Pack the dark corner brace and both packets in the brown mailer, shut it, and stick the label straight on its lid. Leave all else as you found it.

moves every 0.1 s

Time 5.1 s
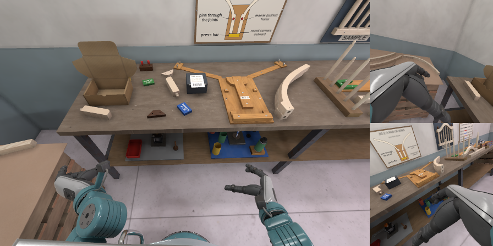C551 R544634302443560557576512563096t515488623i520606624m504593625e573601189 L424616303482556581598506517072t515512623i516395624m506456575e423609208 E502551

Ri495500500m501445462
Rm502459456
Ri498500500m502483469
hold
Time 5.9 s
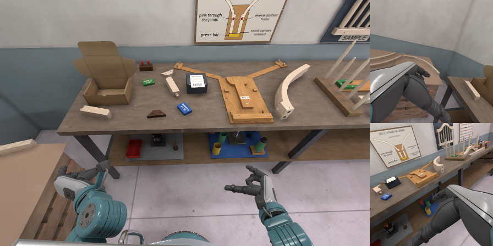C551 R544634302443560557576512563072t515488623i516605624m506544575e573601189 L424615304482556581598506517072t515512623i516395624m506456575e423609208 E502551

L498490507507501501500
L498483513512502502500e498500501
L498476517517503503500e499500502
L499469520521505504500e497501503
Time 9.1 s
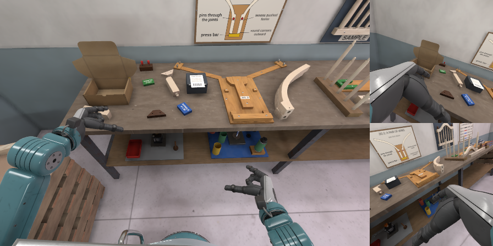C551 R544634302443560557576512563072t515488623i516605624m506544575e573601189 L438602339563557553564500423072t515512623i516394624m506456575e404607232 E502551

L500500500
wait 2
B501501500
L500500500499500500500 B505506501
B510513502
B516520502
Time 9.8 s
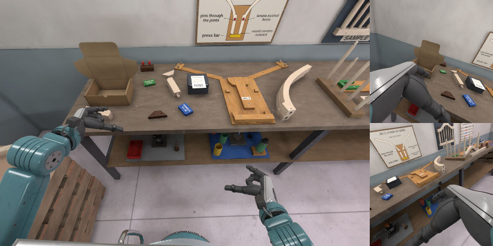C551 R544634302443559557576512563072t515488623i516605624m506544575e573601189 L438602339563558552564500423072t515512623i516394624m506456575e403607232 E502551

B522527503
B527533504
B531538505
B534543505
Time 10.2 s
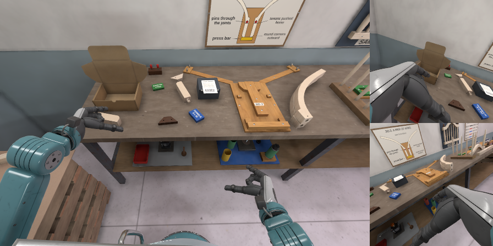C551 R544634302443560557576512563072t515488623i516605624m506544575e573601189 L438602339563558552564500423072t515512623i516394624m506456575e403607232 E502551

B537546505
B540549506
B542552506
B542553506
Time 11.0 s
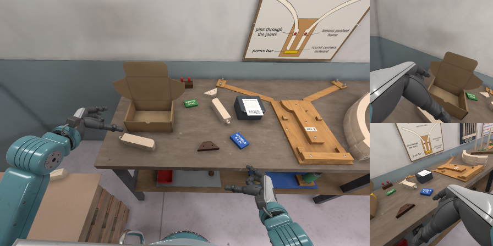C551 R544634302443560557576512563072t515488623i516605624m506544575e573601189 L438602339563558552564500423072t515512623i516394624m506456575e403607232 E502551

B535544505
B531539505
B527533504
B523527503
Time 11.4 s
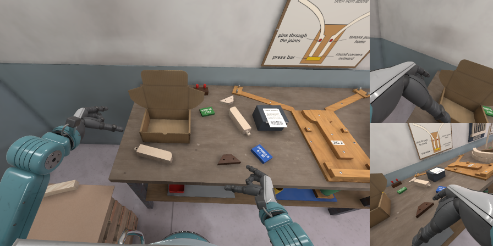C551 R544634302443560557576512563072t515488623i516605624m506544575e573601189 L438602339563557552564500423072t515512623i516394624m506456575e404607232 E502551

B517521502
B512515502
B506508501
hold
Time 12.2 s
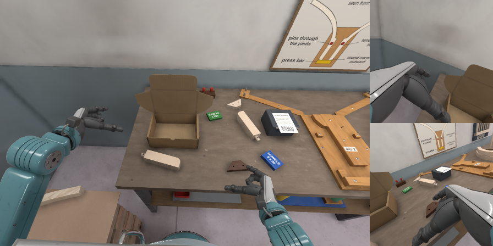C551 R544634302443560557576512563072t515488623i516605624m506544575e573601189 L438602339563558552564500423072t515512623i516394624m506456575e404607232 E502551

R500503500e488502497 L500503500e507506500
R500510500e467508493 L500510500e518518500
R500517500e455514492 L500518500e525528501
R500521500e456516495 L500521501e526531502
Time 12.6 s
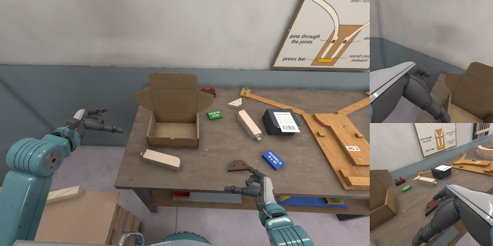C551 R544635301443560557576513563072t515488623i516605624m506544575e562601186 L438603338563558552564500423072t515512623i516394624m506456575e410610231 E502551

R500518500e462513498 L500518500e523528502
R500511500e468507500 L500510500e520519502
Re477501501 Le515509502
hold
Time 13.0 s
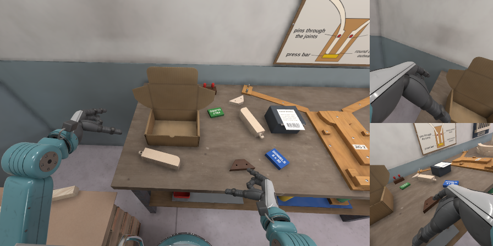C551 R544634299443560557576512563072t515488623i516605624m506544575e548599183 L438602336563557552564500423072t515512623i516394624m506456575e418613230 E502551

hold
hold
hold
E498498
E492492
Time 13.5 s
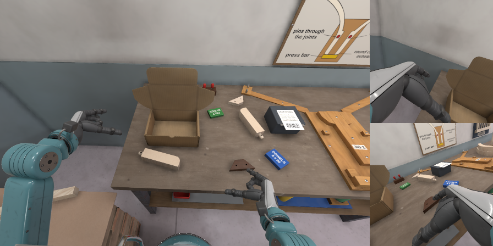C551 R544634299443560557576512564072t515488623i516605624m506544575e548599184 L437602336563557552564500423072t515512623i516394624m506456575e419613229 E502550

E489487
hold
hold
hold
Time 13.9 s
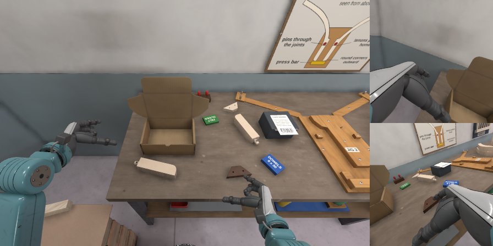C548 R541635300441560555574512566072t515488623i516605624m506544575e550599185 L434603333561557555567500426072t515512623i516394624m506456575e419614226 E500548

hold
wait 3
R511497505500501499500t500503501i500497501e513505504
R523494511500502498500t500509501i500492501e529510510
R535492518500503497500t500511501i500489501e543513516
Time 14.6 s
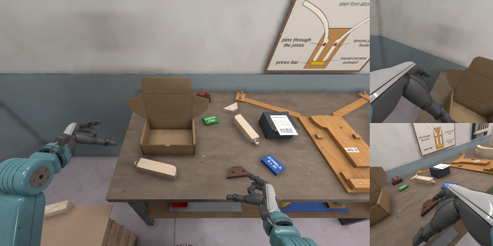C548 R546634302443560555575511565066t515491624i516601625m506544575e556601187 L434603333561557555567500426072t515512623i516394624m506456575e419614226 E500548

R541491521500504496500t500512500i500488500e552512521
R544490523500505496500t500503501i500496501e555508524
R544489523500505496500t500516501i500484501m500500497e546504524
R545489523500505496500t500504500i500497500m500500499e534503523
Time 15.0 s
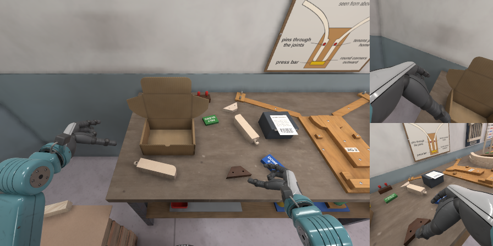C548 R564630312450563559579507561049t515503625i516589626m506544574e577605196 L434603333561557555567500426072t515512623i516394624m506456575e419614226 E500548

R544489522500505496500t500511500i500489500m500500499e527502523
R544491522500505496500t500494499i500505499m500500501e525501522
R542495522500505495500t500497499m500500501e522500521
R535509518500504496500e513501516
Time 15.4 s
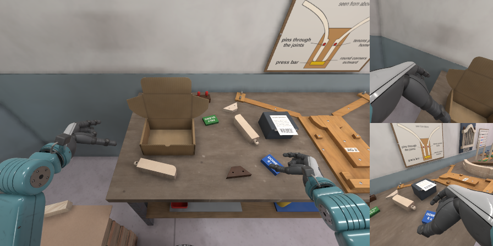C548 R583626322458566562584502555044t515506625i516586626m506544574e589605206 L434603333561557555567500426072t515512623i516394624m506456575e419614226 E500548

R525521513
R513527506500501499500 L500500499
R504525502
R500516500
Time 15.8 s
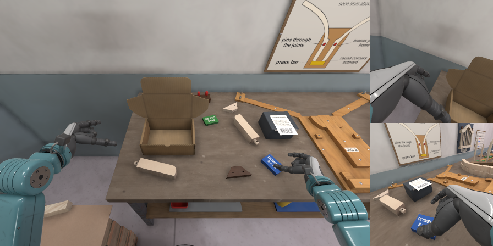C548 R590636325460567563585501553046t515506624i516588625m506544574e589606209 L434603333561557555567500426072t515512623i516394624m506456575e419614226 E500548

hold
hold
hold
R497509503
R494519507
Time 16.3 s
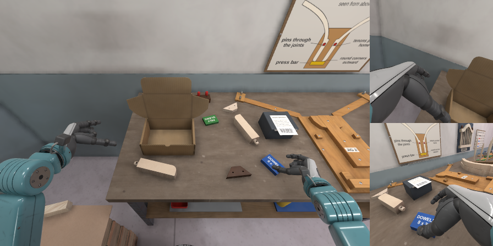C548 R590639326460567563585500553046t515506624i516588625m506544574e587607209 L434603333561557555567500426072t515512623i516394624m506456575e419614226 E500548

R495521508500501500500
R497519505
R497517503
R499515502
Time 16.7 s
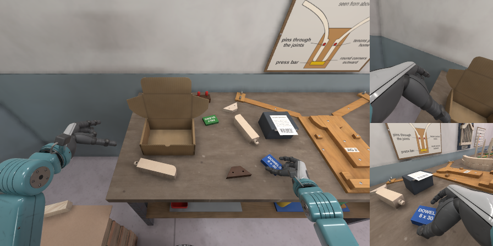C548 R588647328461567563585500552046t515506624i516588625m506544574e583610212 L434603333561557555567500426072t515512623i516394624m506456575e419614226 E500548

R500509501
hold
R500501500500500500500
R500501500
Rt500504500i500496500
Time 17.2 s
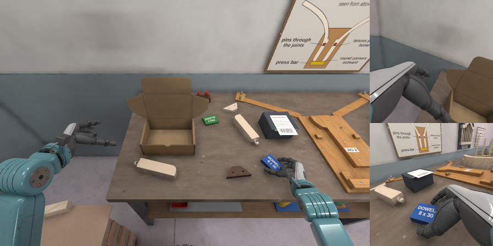C548 R588649329461567563585500553045t515506624i516588625m506544574e582610213 L434603333561557555567500426072t515512623i516394624m506456575e419614226 E500548

Rt500506500i500494500
Rt500506500
Rt500505500i500494500
Rt500504500i500495500
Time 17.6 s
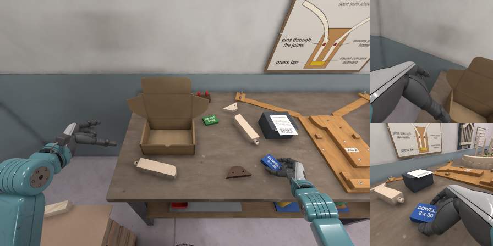C548 R588649329461567563585500553035t515512624i516581625m506544574e582610213 L434603333561557555567500426072t515512623i516394624m506456575e419614226 E500548

Rt500503500i500495500
Rt500503500i500495500
Rt500504500i500495500
Rt500501500i500499500
Rt500505500i500495500m500500499
Rt501510499i501490499m500500497
Rt501513498i501487498
Rm500500497
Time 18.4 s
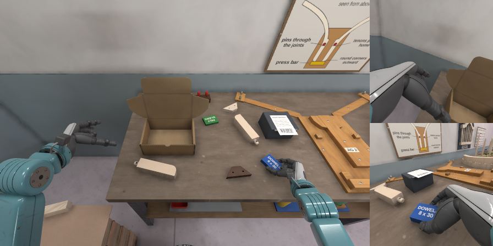C548 R588649329461567563585500553029t515516624i516575625m506544571e582610213 L434603333561557555567500426072t515512623i516394624m506456575e419614226 E500548

Rt501514498i501486497m500500497
Rm500500497
Rm500500497
R500499500
R500492500i501487498m500500497
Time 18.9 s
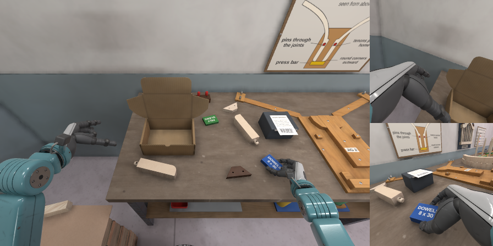C548 R588649328461567563585500553029t515516624i515575625m506544567e582610213 L434603333561557555567500426072t515512623i516394624m506456575e419614226 E500548

R499482500
R497472501m500500497e509497498
R494465501
R487460502
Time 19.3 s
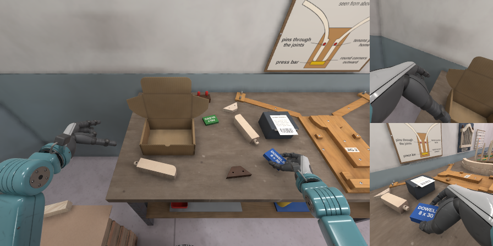C548 R586636329461567563585500552029t515516624i515575625m506544564e585609212 L434603333561557555567500426072t515512623i516394624m506456575e419614226 E500548

R480459504t500514498m500501498
R479465504
R484473504
R491485502
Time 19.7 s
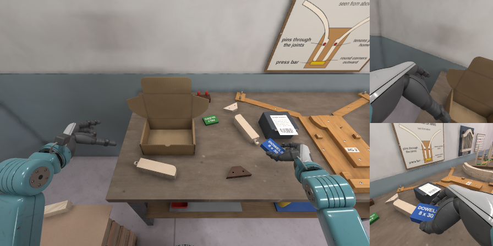C548 R579622330461567563585500552029t515516624i515575625m506545562e582611216 L434603333561557555567500426072t515512623i516394624m506456575e419614226 E500548

hold
hold
hold
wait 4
R487500504499499499500e497502507
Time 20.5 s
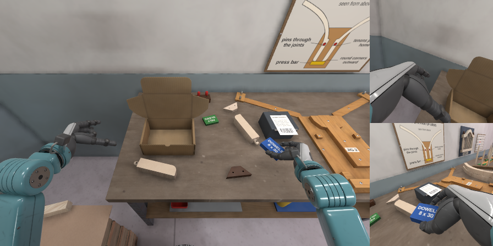C548 R578622330461567563585500552029t515516624i515575625m506545562e582611216 L434603333561557555567500426072t515512623i516394624m506456575e419614226 E500548

R473499509498497498500
R459497513497496497500
R451496515496495497500e478509529
R448496517496495497500e487506535
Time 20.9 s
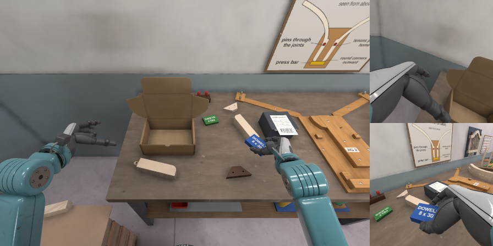C548 R563622335460571558582499557029t515516624i515575625m506545562e575615225 L434603333561557555567500426072t515512623i516394624m506456575e419614226 E500548

R448496517496494496500e495502539
R448496516496494496500e494500541
R448496516495495497500e494497545
R447497516495495497500e495493549
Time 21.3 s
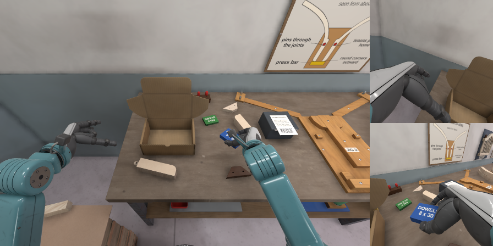C548 R540620342460577551578499563029t515516624i515575625m506545562e572615243 L434603333561558555567500426072t515512623i516394624m506456575e419614226 E500548

R448497517496494497500e495489551
R448496516496494497500e492485552
R448496516495495497500e486482551
R448496516495495496500e474482542
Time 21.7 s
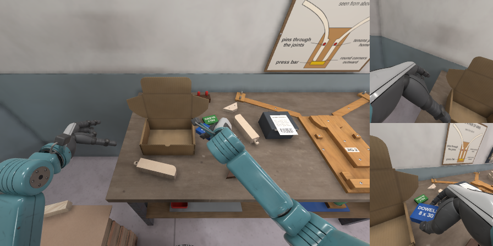C548 R518619348461582543573499569029t515516624i515575625m506545562e568609265 L434603333561558555567500426072t515512623i516394624m506456575e419614226 E500548

R448496516496494496500e463485532
R448496516496494497500e458484526
R448498516496494497500e462479528
R452507517495495496500e470472531
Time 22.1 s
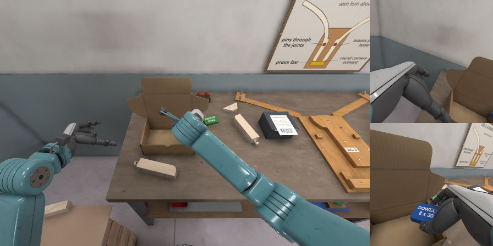C548 R496618355463586534567499574029t515516624i515575625m506545562e552601278 L434603333561557555567500426072t515512623i516394624m506456575e419614226 E500548

R459518517495496495500e475469531
R474531516495498495500e483473524
R488541512496499496500e490479517
R497545508497500497500e493486510
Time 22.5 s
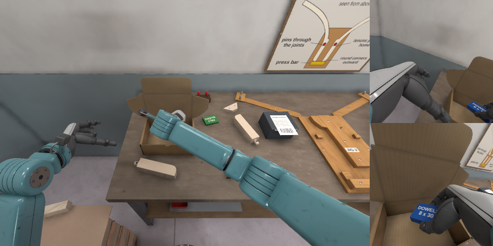C548 R484630361469591527564499577029t515516624i515575625m506545562e543589288 L434603333561558555567500426072t515512623i516394624m506456575e419614226 E500548

R501542504498500499500e495493504
R502535500e497497501
R503526498e500499501
R503518498e501500501
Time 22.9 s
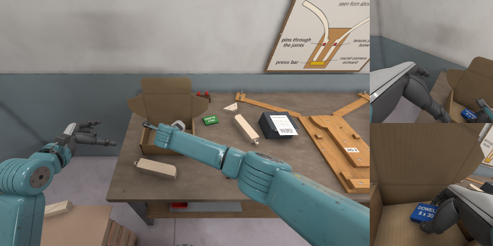C548 R484645362470592525564500577029t515516624i515575625m506545562e541587290 L434603333561557555567500426072t515512623i516394624m506456575e419614226 E500548

R503512498e502500501
hold
hold
hold
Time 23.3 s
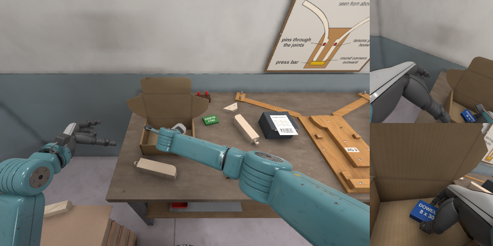C548 R485648362470592525564500577029t515516624i515575625m506545562e542587290 L434603333561557555567500426072t515512623i516394624m506456575e419614226 E500548

R500501500
hold
Rt501511499i501490499
R500500500t500504500i500497500
Rt500499500i500501500
R500500500t500499500i500501500e501497503
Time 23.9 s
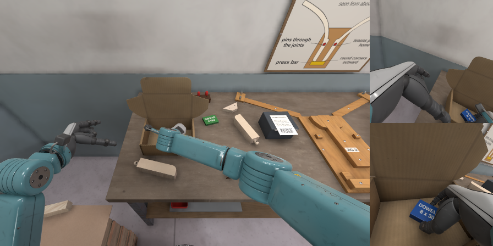C548 R485648362470592525564500577031t515515624i515577626m506545562e542587290 L434603333561557555567500426072t515512623i516394624m506456575e419614226 E500548

Rt500498500i500501500
Rt500498500i500502500
Rt500495500i500506500m500499502
Rt500493500i500508500m500499506
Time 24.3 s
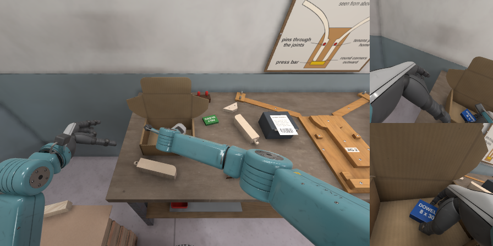C548 R485648362470592525564500577035t515512624i515580626m506545563e542586291 L434603333561557555567500426072t515512623i516394624m506456575e419614226 E500548

Rt500495500m500500507
Rm500500506
Rm500500506
R500499500
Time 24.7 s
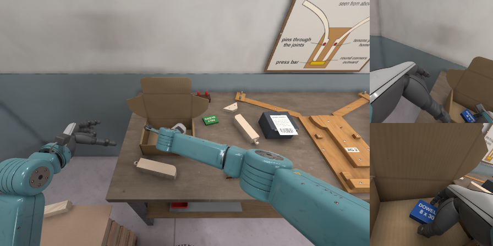C548 R485648362470592525564500577043t515507624i515586626m506544571e542586291 L434603333561557555567500426072t515512623i516394624m506456575e419614226 E500548

R500497500m500500503
R500489500
R500479500
R500467500
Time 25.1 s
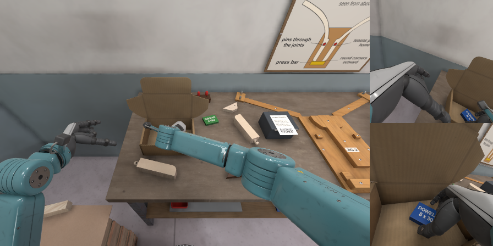C548 R485643361470592525564500577043t515507624i515586626m506544574e544586292 L434603333561557555567500426072t515512623i516394624m506456575e419614226 E500548

R502458500
R511454501501501501500e521487512
R523460502502502501500
R538475503503504503500
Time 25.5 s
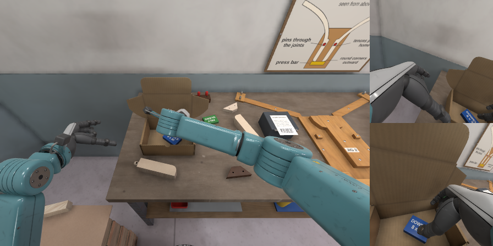C548 R490625362469591527565499576043t515507624i515586626m506544574e553581296 L434603333561557555567500426072t515512623i516394624m506456575e419614226 E500548

R548491503504505504500
R554500503505505504500e550506492
R555502504505505504500e549504489
R554502506505506505500e546503487
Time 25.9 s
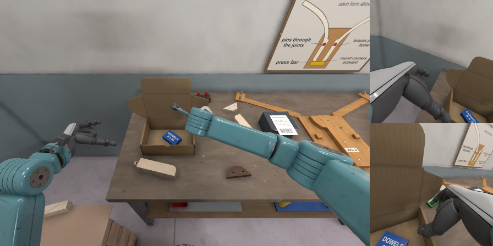C548 R511623364466587536571498571043t515507624i515586626m506544574e573584293 L434603333561557555567500426072t515512623i516394624m506456575e419614226 E500548

R553502508506507505500e541502485
R550502515508508506500e534501485
R544502522509509507500
R527504533510511508500
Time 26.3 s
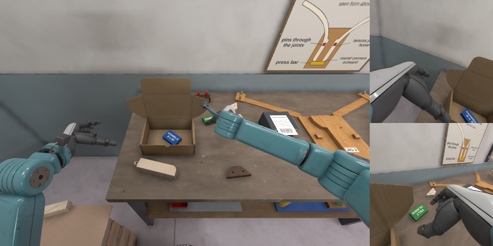C548 R532623370463579549578498562043t515507624i515586626m506544574e588584287 L434603333561557555567500426072t515512623i516394624m506456575e419614226 E500548

R509507539511511509500
R499518536509509508500
R497529527507507505500e470508506
R497532514504504503500
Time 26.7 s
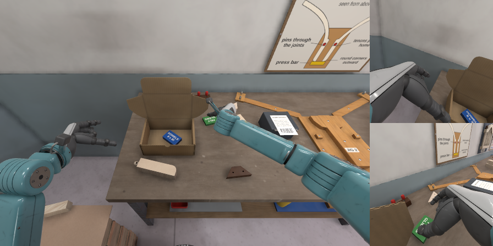C548 R534630385463568563586500551043t515507624i515586626m506544574e578588289 L434603333561558555567500426072t515512623i516394624m506456575e419614226 E500548

R498527505
R499517500
hold
hold
